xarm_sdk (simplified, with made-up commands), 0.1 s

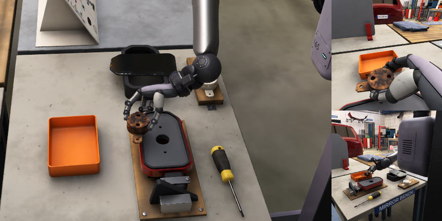R 515 -40 107, 47 58 -67, 77 -63 0, 47, tips 13 9 105, 20 68 106, 5 69 105, -9 36 47. Base. Camera 665 871 969, -17 -73 -67, -98 18 6
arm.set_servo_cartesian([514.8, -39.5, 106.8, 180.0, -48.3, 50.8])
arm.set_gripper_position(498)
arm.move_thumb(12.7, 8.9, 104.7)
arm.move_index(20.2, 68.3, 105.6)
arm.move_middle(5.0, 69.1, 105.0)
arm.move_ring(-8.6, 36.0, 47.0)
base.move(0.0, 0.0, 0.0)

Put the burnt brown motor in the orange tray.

arm.set_servo_cartesian([587.9, -48.1, 106.1, 179.0, -48.5, 41.0])
arm.set_gripper_position(342)
arm.move_thumb(13.7, 29.1, 101.5)
arm.move_index(19.0, 56.7, 104.4)
arm.move_middle(4.9, 59.3, 103.1)
